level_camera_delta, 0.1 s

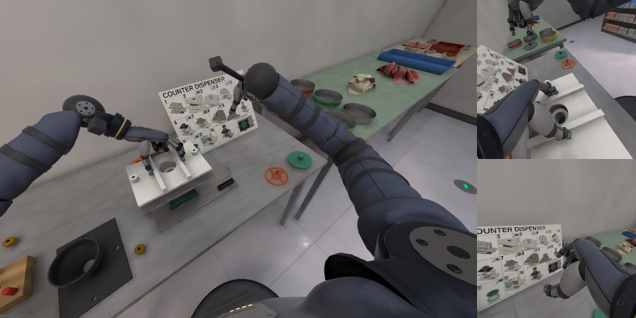R -12 281 532, -36 87 35, 22 -29 93, 43, tips 15 7 124, 15 87 125, 6 44 74, -10 40 66, -22 39 59. L -219 383 340, 22 94 -28, -81 1 -59, 80, tips 15 1 125, 24 -93 126, 7 -93 125, -10 -42 56, -22 -42 51. Base. Head -21 47. Camera 567, 0 73 68, 100 0 0

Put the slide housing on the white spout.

R500500500500500500499t499500500i500500500m500500499r500500500l500500500 L500505500500500500485t502459497i499523500m499521497r500500501l500500500 B500500500
